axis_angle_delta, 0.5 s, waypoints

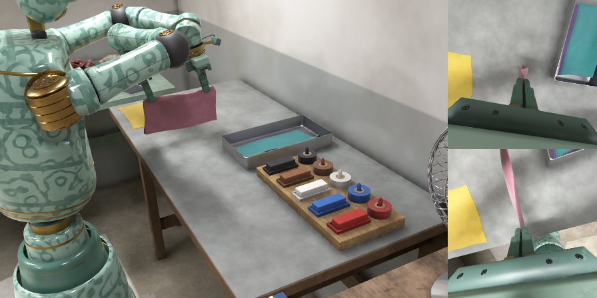R 382 90 173, 26 -2 -97, -6 -100 1, 2. L 568 81 168, 17 -2 -98, -7 -100 1, 2. Base. Camera 46 -1310 689, 34 83 -45, 91 -41 -8

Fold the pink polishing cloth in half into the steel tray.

right position: 0.8 -6.8 1.3; rotation: -0.16 -0.15 0.98 1.8; gripper: 0.2
left position: 1.0 -6.5 1.5; rotation: 0.08 -0.04 1.00 1.2; gripper: 0.2
base: 0.0 0.0 0.0
